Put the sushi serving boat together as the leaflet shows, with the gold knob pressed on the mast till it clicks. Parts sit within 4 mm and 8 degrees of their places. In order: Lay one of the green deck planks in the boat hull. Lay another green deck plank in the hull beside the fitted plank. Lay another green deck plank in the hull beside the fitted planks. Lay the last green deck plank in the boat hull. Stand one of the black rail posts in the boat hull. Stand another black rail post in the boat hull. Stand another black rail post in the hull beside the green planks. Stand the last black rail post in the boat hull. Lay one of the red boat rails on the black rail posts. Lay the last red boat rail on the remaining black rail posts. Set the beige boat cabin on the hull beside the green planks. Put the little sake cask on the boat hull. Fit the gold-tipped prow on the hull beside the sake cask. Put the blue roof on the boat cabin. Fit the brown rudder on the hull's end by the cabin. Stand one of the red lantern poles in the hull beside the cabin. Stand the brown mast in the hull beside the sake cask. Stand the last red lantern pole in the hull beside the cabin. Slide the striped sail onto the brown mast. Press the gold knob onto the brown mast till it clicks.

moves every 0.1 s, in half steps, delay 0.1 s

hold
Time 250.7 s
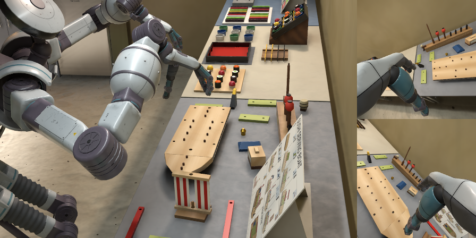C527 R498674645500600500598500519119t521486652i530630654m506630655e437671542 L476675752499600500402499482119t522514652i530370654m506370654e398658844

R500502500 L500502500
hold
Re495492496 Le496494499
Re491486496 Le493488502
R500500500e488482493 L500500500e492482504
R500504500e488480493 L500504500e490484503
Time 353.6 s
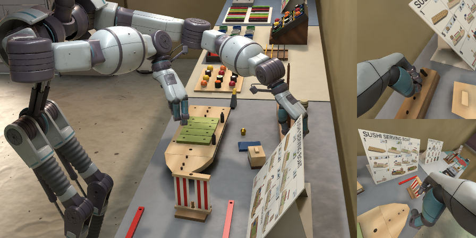C527 R490687621501599511531510405034t523521638i523595640m508554593e396609565 L591727649500600500430500572002t521456653i534436655m509431654e512659763

L493446502500504500500
L482432504500508500500t501488496
L457426508500512500500
L428434514502514501500t501487496i499506498m500507497e508468558
L406450520502516501500e505474571
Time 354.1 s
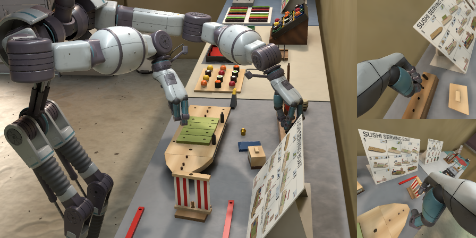C527 R490687621501599511531510405034t523521638i523595640m508554593e396609565 L585712650500600500435500576001t522455653i534436655m508431655e514654769

L395464522500516503500i498506497e502484568
L389484523500516503500m500508496e498496568
L387488522500516503500e496496564
L387496522500518503500
L386500523500518503500
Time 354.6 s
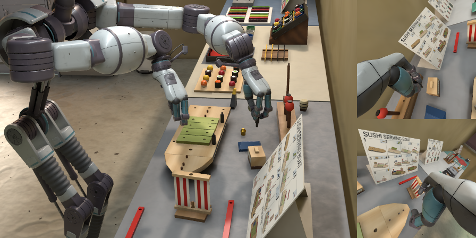C527 R490687621501599511531510405034t523521638i523595640m508554593e396609565 L557704655501600500446501584001t522455653i533437654m509431655e514650787

L386502523500516503500e493504547
L385502522502516504500e492500541
L385500522502516504500e493500537
L386500521500518503500e494504532
L386506523500518503500e493506530
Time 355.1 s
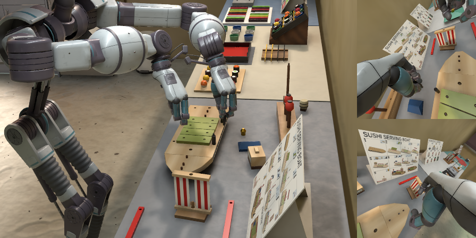C527 R490687621501599511531510405034t523521638i523595640m508554593e396609565 L528704661501600500459500591001t522455653i533437654m509431655e512651799

L387506522500516503500e493506527
L387508522500516503500e493506520
L386518521502516504500i499505498e494514515
L390530521502518501500e493520512
L399540520502516501500e493526510
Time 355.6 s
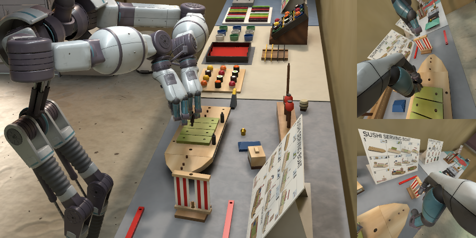C527 R490687621501599511531510405034t523521638i523595640m508554593e396609565 L499706667500600500473500596001t522455653i534437654m509431655e510653805

L421552517500514503500e492532507
L446556510500512503500
L474550506500508503500
L490534500
L498522499500502500500
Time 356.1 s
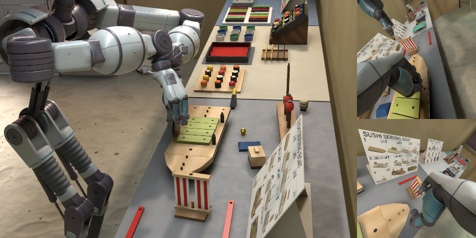C527 R490687621501599511531510405034t523521638i523595640m508554593e396609565 L484719670500600500483500599001t522455653i534437654m509431655e508661807

L498512499500502500500
L500506500
Lt500487496i499504499m499509496
hold
L502500501
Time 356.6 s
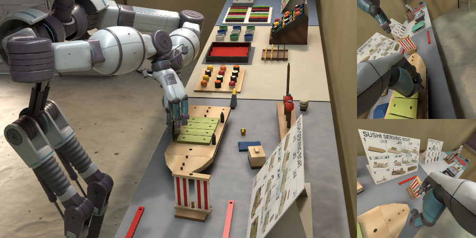C527 R490687621501599511531510405034t523521638i523595640m508554593e396609565 L483721670500600500484500599001t522455653i534437655m509431655e508663807

hold
Lt500492498i499502500m499507497
hold
L496504502499500492500i499502499
L493508502498500486500
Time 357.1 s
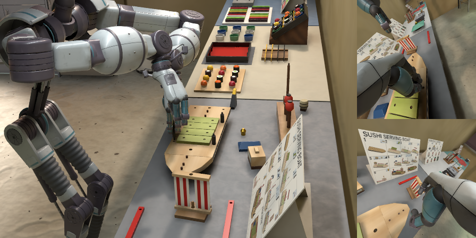C527 R490687621501599511531510405034t523521638i523595640m508554593e396609565 L484721670500600500484500599001t522456653i534437655m508431655e508663807

L493510502t500490497
L497508500
L500512500
L500514500t500489496
L500512500t501488496m500507496
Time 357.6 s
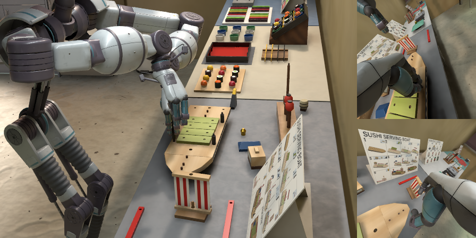C527 R490687621501599511531510405034t523521638i523595640m508554593e396609565 L483724671506600499484502599001t521456653i533439654m508431655e507665807

L500512500
L500512500
L500512500
L500512500498500499500t501487496m500508496e499500502
L500510500e499500502
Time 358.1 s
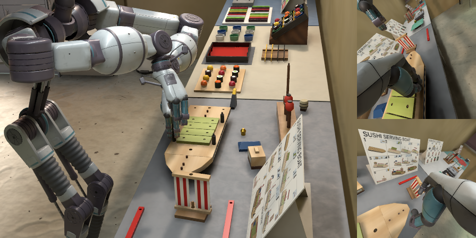C527 R490687621501599511531510405034t523521638i523595640m508554593e396609565 L483727671506600499484502599001t521456653i533439654m509431654e507667807

L500500500t501486496i500500499
hold
hold
hold
hold
